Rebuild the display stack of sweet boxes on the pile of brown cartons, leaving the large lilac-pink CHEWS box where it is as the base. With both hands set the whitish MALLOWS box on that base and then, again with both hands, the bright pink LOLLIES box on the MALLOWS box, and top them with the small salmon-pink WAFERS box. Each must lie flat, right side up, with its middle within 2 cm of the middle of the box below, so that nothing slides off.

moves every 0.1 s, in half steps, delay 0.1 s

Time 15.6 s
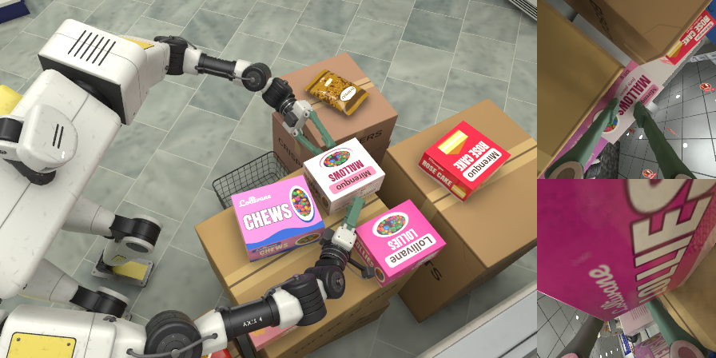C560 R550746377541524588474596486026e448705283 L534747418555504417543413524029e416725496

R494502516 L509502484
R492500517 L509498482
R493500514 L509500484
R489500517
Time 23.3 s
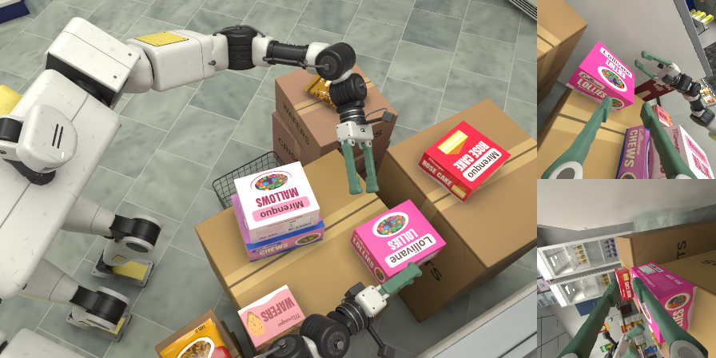C560 R573727323579523556480597489026e440713251 L553729375513542410429440462059e473699473

R531558506 L524564479516504487500
R532562512500502500500 L524564479516502487500
R528556517 L520554484514502488500
R523546516 L514542488512502492500
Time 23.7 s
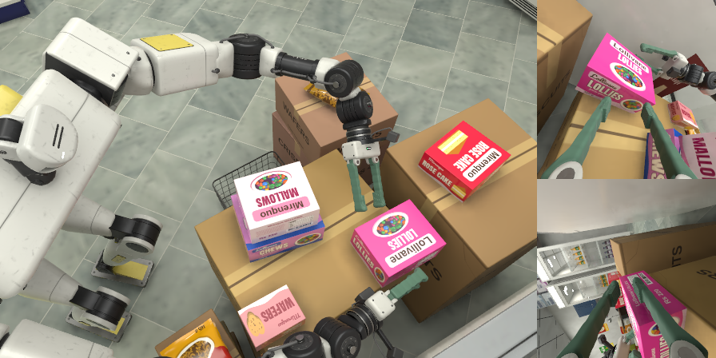C560 R579739324579523556480597489026e443711261 L558743370514550415423451458060e478699466

R516532513 L510526493508500494500
R512522511 L507516493505500497500
R508516509 L504512495503500498500
R506510508 L504508495503500498500
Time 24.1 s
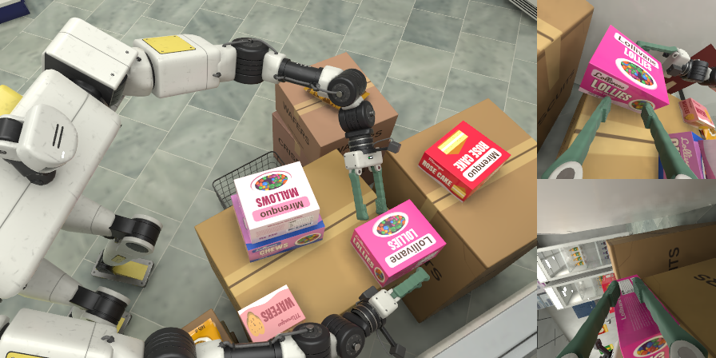C560 R583746327580523556480597489026e447706274 L560748368515554417421456457060e480700462

R499506513 L506504491
R492502517 L511500483
R489502519 L512500478
R489500517 L511500481
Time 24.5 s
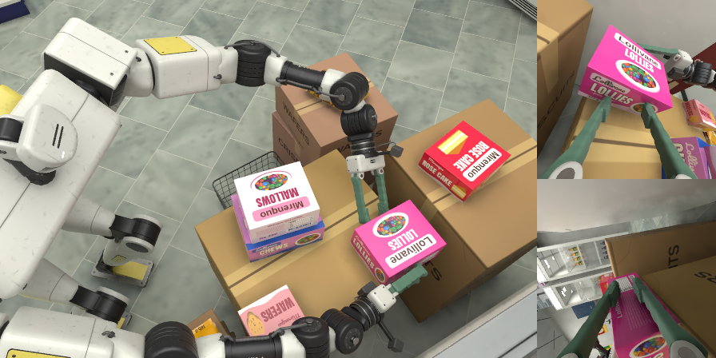C560 R582747330580523555480597489026e447706276 L561749366515555418421458456060e481700460

R490500521 L509500484
hold
hold
hold
hold
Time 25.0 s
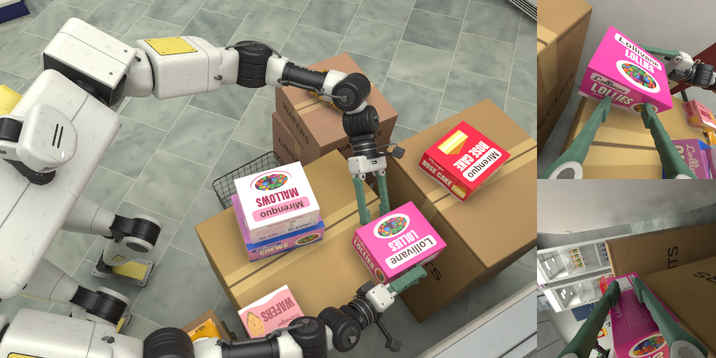C560 R582747329581523554479597489025e446709274 L562749365515555418420458457060e482699458

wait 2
R493496522 L506496487
R493478522 L506478487
R493454522 L506456487
R492432520 L504432485
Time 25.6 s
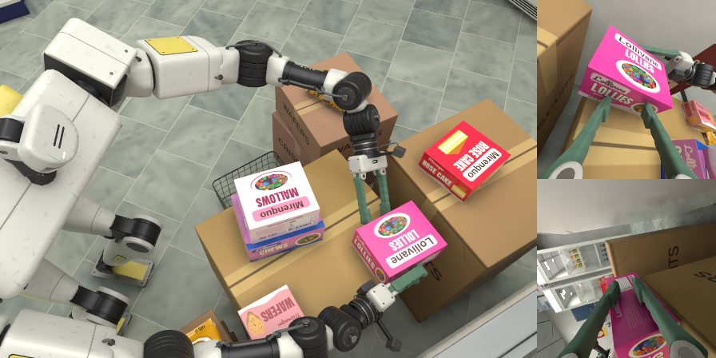C560 R582745329581524554479597489025e446709273 L562747365515555418420457457060e482699458

R491420523e502488467 L506420487
R491410523e506480469 L507410488
R491404523e506476477 L505406489
R490406521e508472483 L504408488
